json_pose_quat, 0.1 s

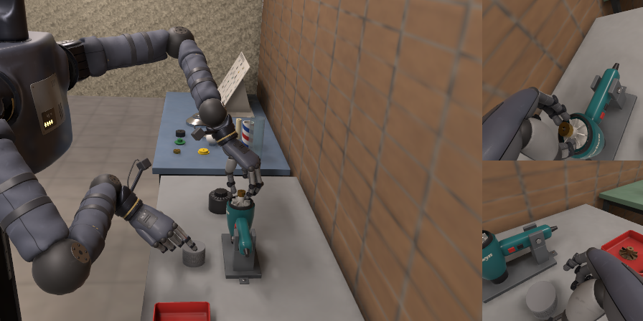R 419 3 86, 42 49 -77, 76 -65 0, 57, tips 15 -3 125, 15 96 125, 6 43 75, -10 40 66, -22 39 59. L 557 129 168, 0 1 -100, -92 39 1, 28, tips 15 -25 124, 24 -68 125, 6 -68 125, -10 -40 66, -21 -39 59. Camera 612 -1001 735, -5 92 -39, 100 8 5
{"right": {"position": [0.419, 0.003, 0.086], "rotation": [0.143, -0.853, -0.395, -0.310], "gripper": 0.057, "thumb": [0.015, -0.003, 0.125], "index": [0.015, 0.096, 0.125], "middle": [0.006, 0.043, 0.075], "ring": [-0.010, 0.040, 0.066], "little": [-0.022, 0.039, 0.059]}, "left": {"position": [0.557, 0.129, 0.168], "rotation": [0.000, 0.551, -0.835, -0.004], "gripper": 0.028, "thumb": [0.015, -0.025, 0.124], "index": [0.024, -0.068, 0.125], "middle": [0.006, -0.068, 0.125], "ring": [-0.010, -0.040, 0.066], "little": [-0.021, -0.039, 0.059]}}

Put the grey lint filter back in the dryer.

{"right": {"position": [0.419, 0.002, 0.086], "rotation": [0.143, -0.853, -0.394, -0.310], "middle": [0.006, 0.044, 0.074], "ring": [-0.010, 0.040, 0.065]}, "left": {"position": [0.558, 0.128, 0.168], "rotation": [-0.002, 0.718, -0.696, -0.001], "thumb": [0.016, -0.025, 0.124], "index": [0.023, -0.068, 0.125], "little": [-0.021, -0.040, 0.060]}}
